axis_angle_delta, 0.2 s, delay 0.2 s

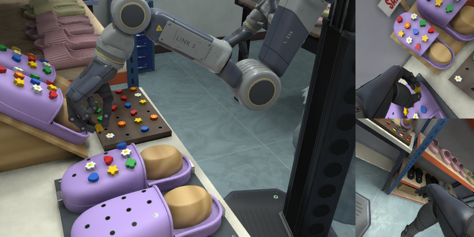R 139 -287 12, 0 0 -100, 100 0 0, 96, tips 15 -12 123, 21 106 124, 4 106 125, -13 107 122, -28 104 102. L 557 283 131, -16 8 -98, -98 -9 15, 11, tips 16 -33 124, 24 -58 126, 6 -59 125, -10 -43 56, -22 -42 51. Base. Camera 456 934 523, -8 -86 -51, -100 9 1

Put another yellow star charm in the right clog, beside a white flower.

right position: 0.0 0.0 0.0
left position: 2.7 3.8 -2.2; rotation: 0.30 0.09 0.95 12.0; gripper: 0.0; thumb: 0.1 -1.0 -0.3; index: -0.1 0.5 -0.2; middle: 0.0 0.5 -0.2; ring: 0.0 0.0 0.0; little: 0.0 0.0 0.0
base: 0.0 0.0 0.0
